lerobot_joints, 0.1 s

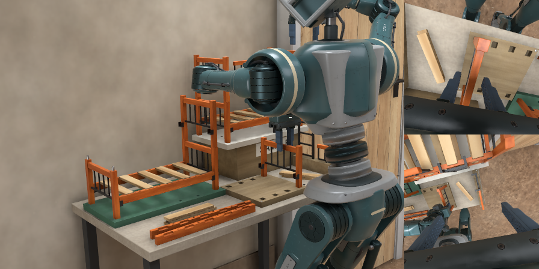R joints 143 52 -109 94 -56 112 -137, 389 -288 1281, -1 0 -100, 0 -100 0, 110. L joints 87 -2 -101 103 -95 81 -74, 298 -93 931, 0 1 -100, -1 100 1, 40. Torso joints 434. Base. Camera -958 1200 1406, 78 -58 -23, -60 -80 -4
{"right_j1.pos": 143.2, "right_j2.pos": 52.4, "right_j3.pos": -109.1, "right_j4.pos": 94.1, "right_j5.pos": -55.9, "right_j6.pos": 111.8, "right_j7.pos": -137.0, "right_grip.pos": 100, "left_j1.pos": 87.3, "left_j2.pos": -2.4, "left_j3.pos": -100.5, "left_j4.pos": 102.5, "left_j5.pos": -94.8, "left_j6.pos": 80.8, "left_j7.pos": -73.9, "left_grip.pos": 37, "t1.pos": 434.2, "forward.pos": 0.0, "left.pos": 0.0, "turn_left.pos": 0.0}

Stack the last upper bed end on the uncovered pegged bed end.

{"right_j1.pos": 143.2, "right_j2.pos": 52.4, "right_j3.pos": -109.1, "right_j4.pos": 94.1, "right_j5.pos": -55.9, "right_j6.pos": 111.8, "right_j7.pos": -137.0, "right_grip.pos": 100, "left_j1.pos": 85.8, "left_j2.pos": -2.4, "left_j3.pos": -102.3, "left_j4.pos": 102.2, "left_j5.pos": -97.0, "left_j6.pos": 79.2, "left_j7.pos": -74.1, "left_grip.pos": 37, "t1.pos": 434.2, "forward.pos": 0.0, "left.pos": -0.1, "turn_left.pos": 0.0}
